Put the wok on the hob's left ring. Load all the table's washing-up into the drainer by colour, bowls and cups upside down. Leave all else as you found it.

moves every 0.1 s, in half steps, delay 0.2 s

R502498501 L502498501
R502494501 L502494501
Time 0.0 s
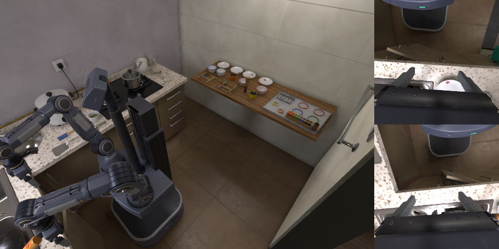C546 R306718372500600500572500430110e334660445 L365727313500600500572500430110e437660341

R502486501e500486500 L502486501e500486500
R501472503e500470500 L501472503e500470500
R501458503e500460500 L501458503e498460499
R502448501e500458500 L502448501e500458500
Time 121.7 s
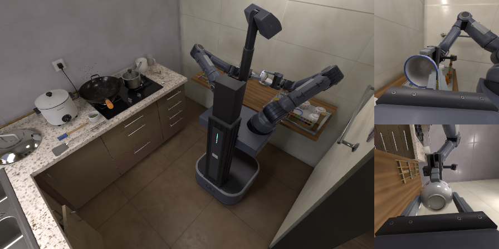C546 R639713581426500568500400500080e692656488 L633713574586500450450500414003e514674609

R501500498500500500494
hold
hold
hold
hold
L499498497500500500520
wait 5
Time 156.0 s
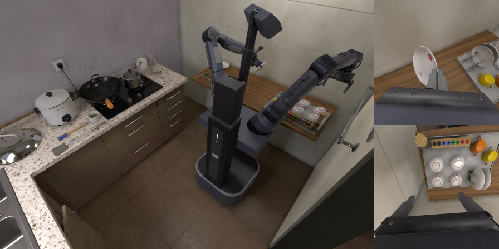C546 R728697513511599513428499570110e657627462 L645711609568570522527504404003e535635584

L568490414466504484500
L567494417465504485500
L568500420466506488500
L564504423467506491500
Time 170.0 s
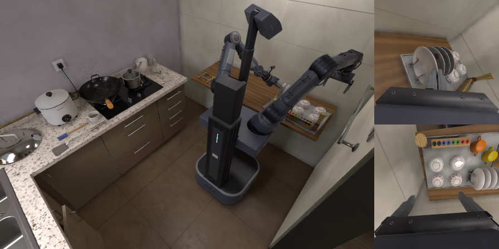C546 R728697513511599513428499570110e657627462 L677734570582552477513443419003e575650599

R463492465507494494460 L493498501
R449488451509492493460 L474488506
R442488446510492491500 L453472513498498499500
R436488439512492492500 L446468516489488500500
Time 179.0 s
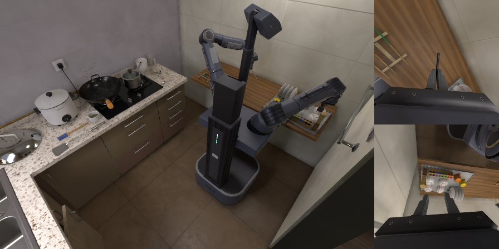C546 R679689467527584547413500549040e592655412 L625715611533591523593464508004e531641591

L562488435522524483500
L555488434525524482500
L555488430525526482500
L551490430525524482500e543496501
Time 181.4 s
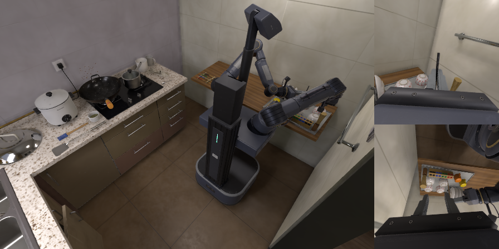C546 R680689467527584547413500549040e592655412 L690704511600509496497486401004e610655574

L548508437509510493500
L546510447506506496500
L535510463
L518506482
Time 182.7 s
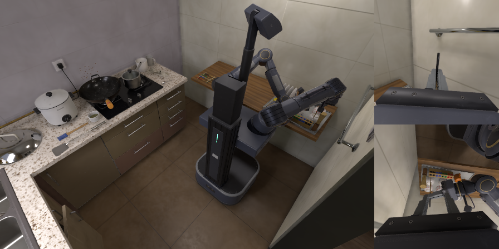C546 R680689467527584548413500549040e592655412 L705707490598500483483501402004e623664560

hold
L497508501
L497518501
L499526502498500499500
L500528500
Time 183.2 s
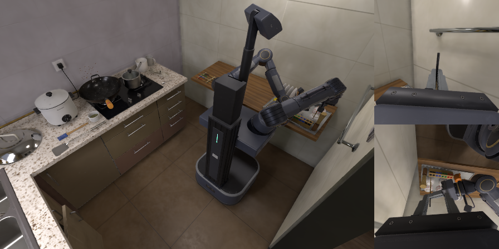C546 R679689467527584548413500549040e592655412 L705708490598500483483501402004e623664560

L498526499
L497524501
L497518501
L498514499
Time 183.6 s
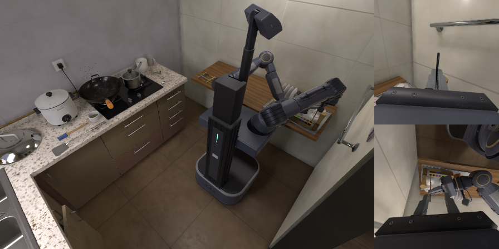C546 R680689467527584548413500549040e592655412 L705714490598500483483500402004e625669560

hold
hold
hold
L499514502
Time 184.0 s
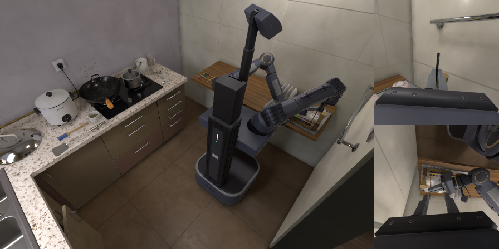C546 R680689467527584548413500549040e592655412 L705717490598500483483500402004e627671559

L499528502
L497536501
L497536501
L497530501
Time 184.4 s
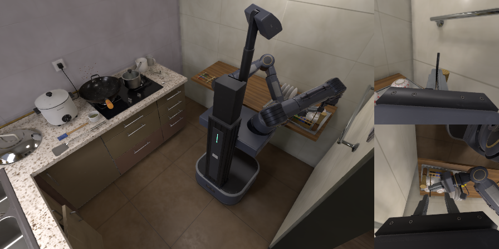C546 R680689467527584548413500549040e592655412 L706721490598500483483500402004e628673559

L499522502500500500510e506510492
L497512501e503504493
hold
hold
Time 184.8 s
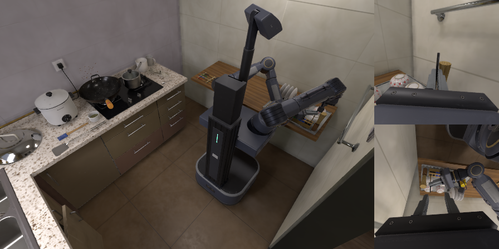C546 R680689467527584548413500549040e592655412 L706727490598500483483500402004e630678558

hold
hold
hold
hold
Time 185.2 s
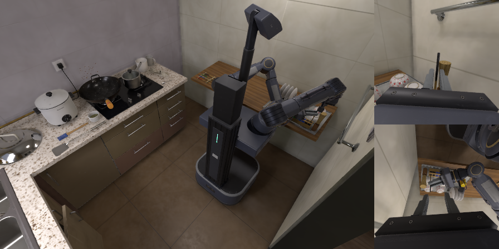C546 R680689467527584548413500549040e592655412 L705728490598500483483500402014e630678558

hold
L471496507
L440492519499496502500
L427490541490486502500
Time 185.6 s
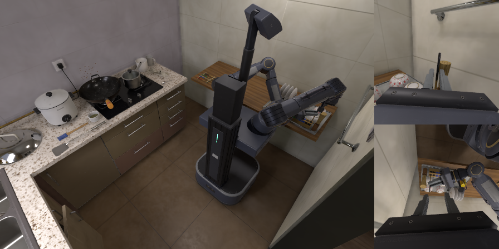C546 R680689467527584548413500549040e592655412 L705727490598500483483500402014e630678558

L429488566481478503508e486492533
L441488590478472506500
L451486608475468507500
L459486615475468507500
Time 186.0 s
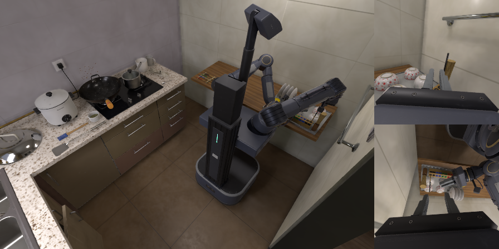C546 R679689467527584548413500549040e592655412 L692726498600501491491493401014e627675564

L462488614475468507500e463492569
L462488614475468507500e457490567
L462490614476468505500e451490571
L460492613476470505500e444492568
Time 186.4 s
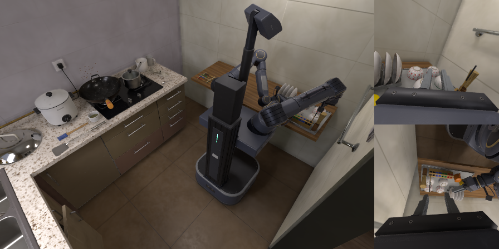C546 R680689467527584548413500549040e592655412 L682723522599507513514476404022e620674578

L460494613476470505500e436490566
L458494612475468507500
L459494609475468507500
L459494611475470507500
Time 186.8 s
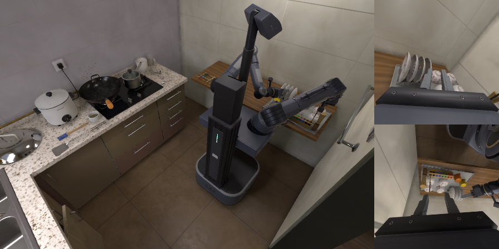C546 R680689467527584548413500549040e592655412 L673722549592518535539459418022e608672593

L457498610475470507500
L457498610476468505500
L458498606478470506500
L458500606477470508500
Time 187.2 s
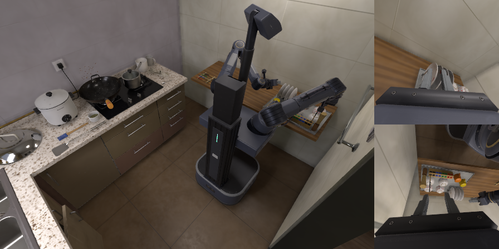C546 R679689467527584548413500549040e592655412 L666721570582529549556449435022e589669606

L454500606475470507500
L448500604475470507500
L443500600478470506500
L439502594478470506500
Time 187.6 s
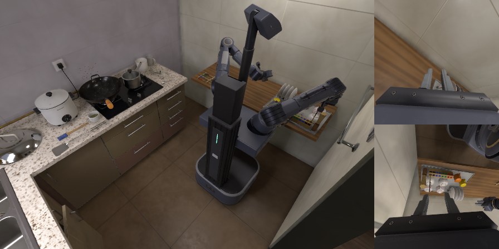C546 R679689467527584548413500549040e592655412 L655721597566545561573442463022e568666612

L431502593475470507500
L423502587475470507500
L417502580477472508500e418484479
L416504573477476508500e419486475
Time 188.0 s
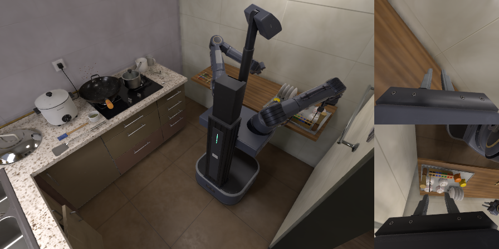C546 R679689467527584548413500549040e592655412 L641722617549559564581442491022e548661611

L411504569475482507500e416486467
L407504563475484507500e418486462
L399504560475484507500e424490460
L400506554475484507500e432494461
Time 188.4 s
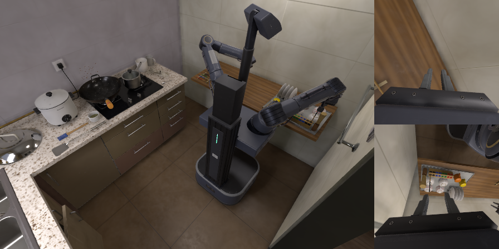C546 R679689467527584548413500549040e592655412 L623722633535573559584448515022e530658606

L400506549475484507500e441500465
L395506545477484508500e446506469
L392506542477486508500e451510473
L393508540475486507500e455514477
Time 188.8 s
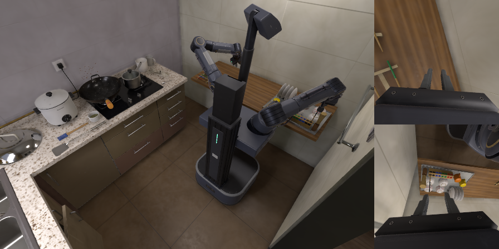C546 R679689467527584547413500549040e592655412 L603724644526583549584455532022e515656597

L391510537475484507500e463520485
L395512534475484507500
L395516534475484509500
L397522535476484510500
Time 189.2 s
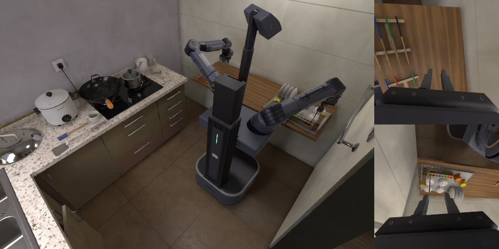C546 R679689467527584547413500549040e592655412 L577726654515593534581469550022e504660592

L397528535477484508500
L399540534475484507500e488540519
L408552529475486507500e493548527
L428566522477486508500e500548530
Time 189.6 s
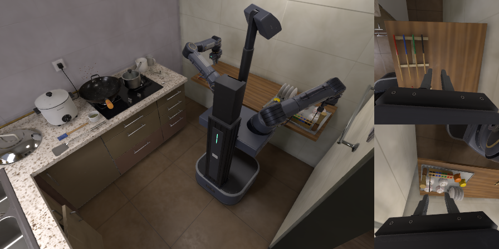C546 R679689467527584547413500549040e592655412 L557730661507598519576482562022e500664592

L449572514482488508500e505546530
L473566508487492505500e505542526
L490552502494494504500
L498530499
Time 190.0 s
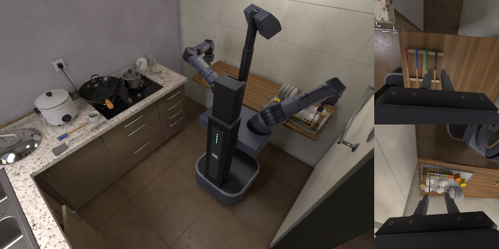C546 R679689467527584547413500549040e592655412 L540746667501600501569498572022e500675599

hold
hold
hold
hold
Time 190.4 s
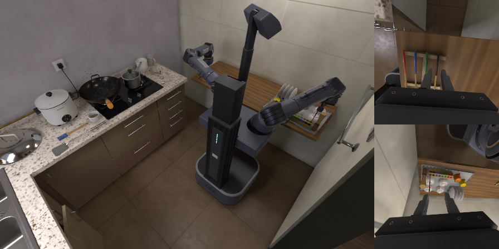C546 R679689467527584547413500549040e592655412 L539751667500600500568501574022e500679601

hold
L503498497
hold
L503498497
hold
L501498498
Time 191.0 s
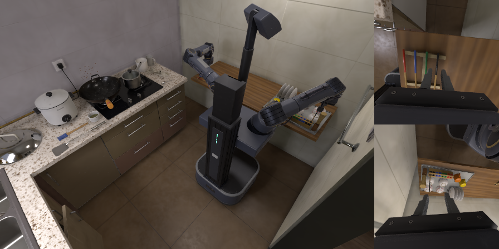C546 R679689467527584547413500549040e592655412 L540751667500600500568500573022e500679601

L500500500
L500512500500502500500
L500524500
L500532500501502498500
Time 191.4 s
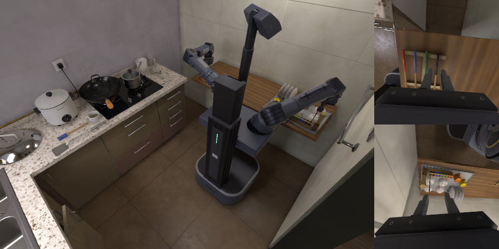C546 R679689467527584547413500549040e592655412 L540751667500600500568500573022e500679601

L500534500
L499530497
L501522498
L501512498
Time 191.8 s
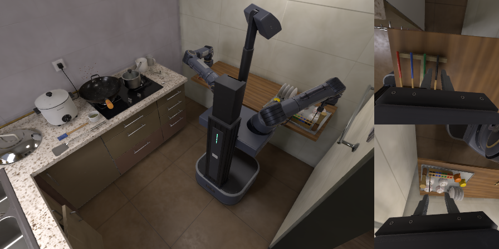C546 R679689467527584547413500549040e592655412 L539759667501600500569500573022e500682602

hold
hold
L501498498500500500478
hold
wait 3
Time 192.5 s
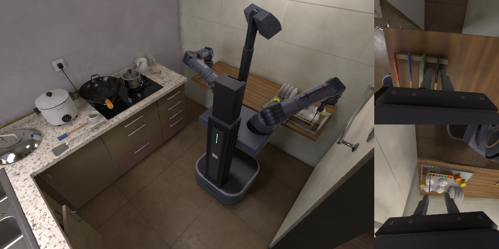C546 R679689467527584547413500549040e592655412 L539761667501600500569500573022e499684602

hold
hold
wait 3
L502470501
L504438500503504499500
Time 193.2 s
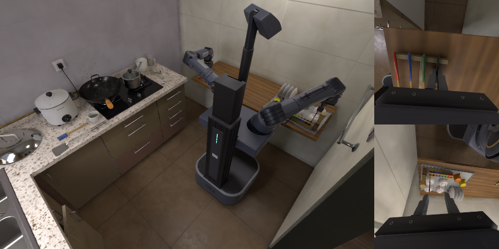C546 R679689467527584547413500549040e592655412 L539761667501600500569500573004e499684602

L512412496510510496500e491458475
L525404493516516492500e487454464
L544400488519522491500e489450463
L562408480521522491500e496454468
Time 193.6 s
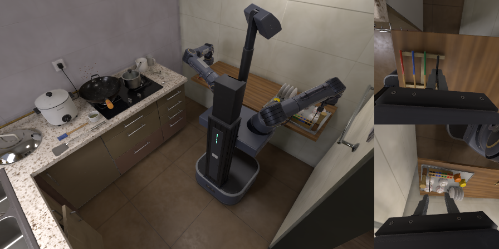C546 R679689467527584547413500549040e592655412 L541750667502600503571496570004e499678599

L578420474522522489500
L588432469520522489500
L596446466520522489500
L603456465522522489500
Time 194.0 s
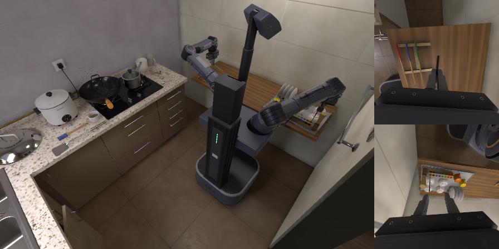C546 R679689467527584547413500549040e592655412 L553730663511598518581481556004e498668592

L607464462522524489500e511484500
L605470461520522489500e514490508
L607476462520522489500e521490513
L607480462520522489500e526490515
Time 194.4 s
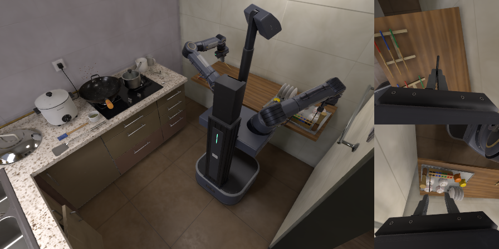C546 R679689467527584547413500549040e592655412 L575720655522593530587467538004e500662590

L609482456522524489500e532488517
L606484453522522489500e535488519
L604484448520522489500
L600484442520522489500
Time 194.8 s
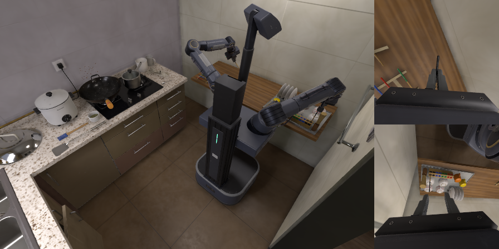C546 R679689467527584547413500549040e592655412 L598716646535585539588456517004e506659593

L598484437522522489500e545482517
L592486434522522489500e546486519
L588486428520524489500e551488519
L584484422520524489500e555490518
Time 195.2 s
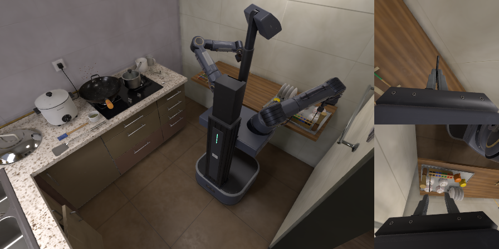C546 R679689467527584547413500549040e592655412 L620713634548575545585448495004e515655597

L580484416522524489500e557498524
L578486411524526488500e562504528
L573488407525526487500e566510529
L567488406525526487500e572514530
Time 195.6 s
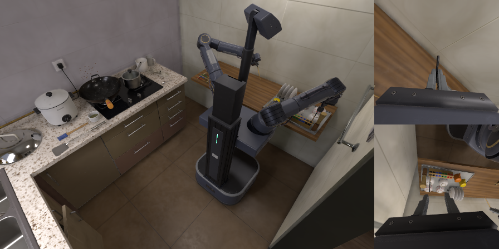C546 R679689467527584547413500549040e592655412 L638710617562564546578445472004e527653601

L561486404524526488500e577516528
L559486399526528489500
L554488395527528487500
L551488393525528487500
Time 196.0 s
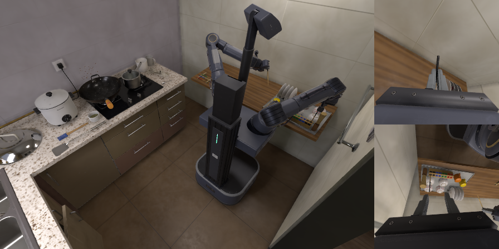C546 R679689467527584547413500549040e592655412 L651707599574551544567445450004e543656607

L545490391525528487500
L542490388525528487500
L539490391524526488500
L539490391524526488500
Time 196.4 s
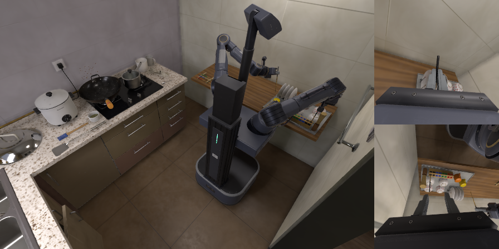C546 R679689467527584547413500549040e592655412 L664705573588533534547453425004e564658609

L539492391524526488500
L539494391524526488500
L541494389524528488500
L543494392525528487500
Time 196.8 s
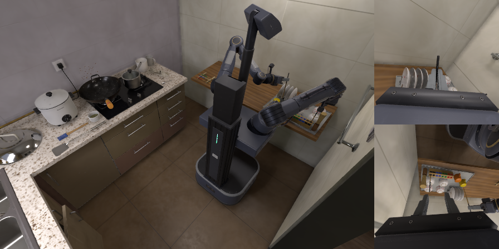C546 R679689467527584547413500549040e592655412 L673703549596520521527465410004e586661602

L543496390525528487500
L544500393524526488500
L551502393524528488500
L553504398524526488500
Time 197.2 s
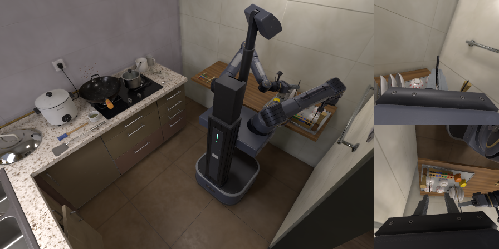C546 R680689467527584547413500549040e592655412 L682702525600508503505481402004e604663591

L552508411518520492500
L552510422510512496500
L547510444
L538510461
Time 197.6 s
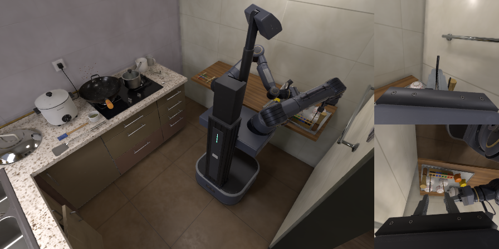C546 R680689467527584547413500549040e592655412 L694703503599501486486498401004e617667578

L520506482500500500500
hold
hold
hold
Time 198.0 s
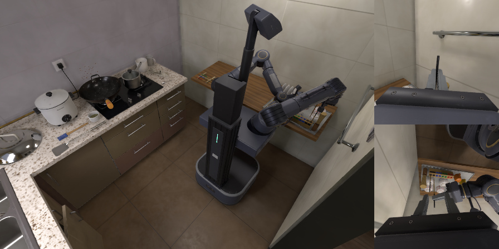C546 R680689467527584547413500549040e592655412 L702706493599501484484500401004e623671570

hold
hold
L497498503
hold
hold
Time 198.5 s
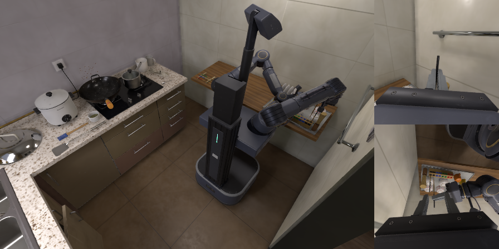C546 R680689467527584548413500549040e592655412 L702706494599501484484500401004e623671570

hold
L497508501
L497520501
L498526499
L500528500
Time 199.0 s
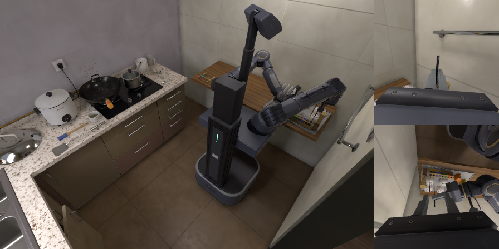C546 R680689467527584548413500549040e592655412 L702707494599501484484500401004e623672570

L499528502
L497524501
L497518501
L497512501
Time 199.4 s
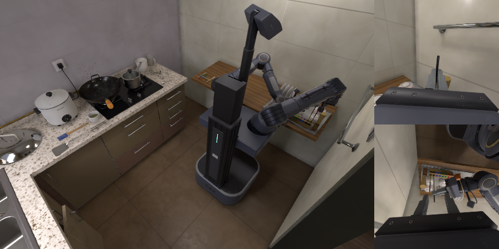C546 R680689467527584548413500549040e592655412 L702713494599501484484500401004e625676570

L497508501
hold
hold
hold
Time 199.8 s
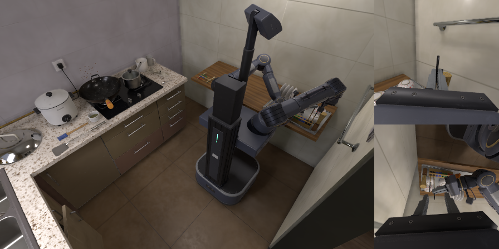C546 R680689467527584548413500549040e592655412 L702716494599501484484500401004e626678570

L498512499e505504493
L498528499e509518495
L498536499e511526494
L499536502e509524493
L499530502
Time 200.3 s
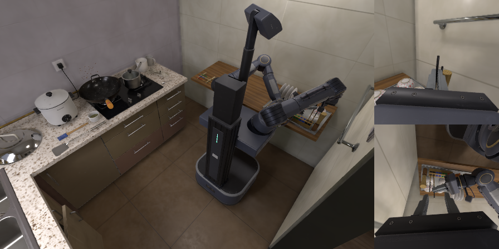C546 R680689467527584548413500549040e592655412 L702719494599501484484500401004e627680569

L498522499498500499510
L497510501
L497502501500500500500
hold
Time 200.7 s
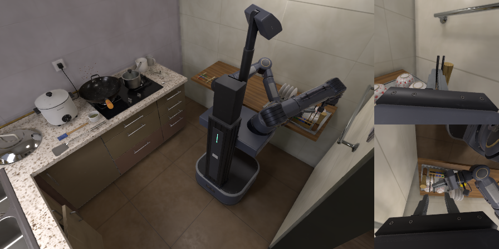C546 R680689467527584548413500549040e592655412 L702726494599500484484500401004e629685568

hold
hold
L471498507
L441498517497498501500
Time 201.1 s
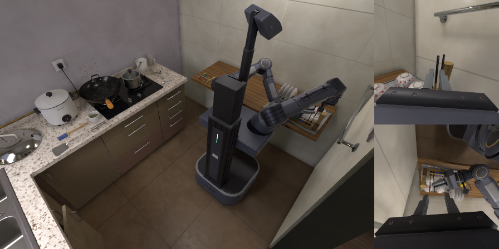C546 R680689467527584548413500549040e592655412 L702726494599500484484500401014e629685568

L427498539490490504500
L429498562482480508508
L443498585478474511500e478504549
L455498605476472512500e466496562
